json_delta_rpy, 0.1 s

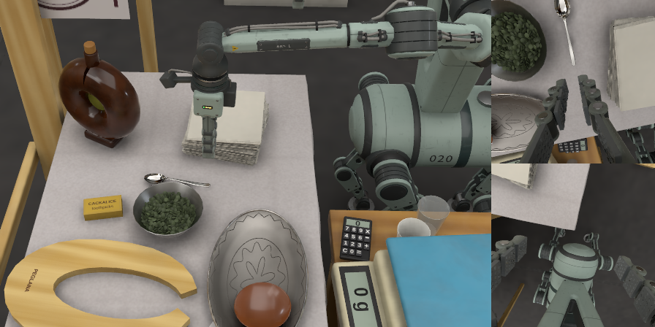R 474 81 1002, 0 0 -100, 0 -100 0, 116. L 652 446 883, 3 -1 -100, -6 -100 0, 17. Camera 587 1387 1814, 0 -69 -72, -100 -1 1

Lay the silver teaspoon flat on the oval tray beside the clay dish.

{"left": {"position": {"x": 14.6, "y": -1.4, "z": -16.4}, "rotation": {"roll": 0.0, "pitch": -0.2, "yaw": -0.2}}}
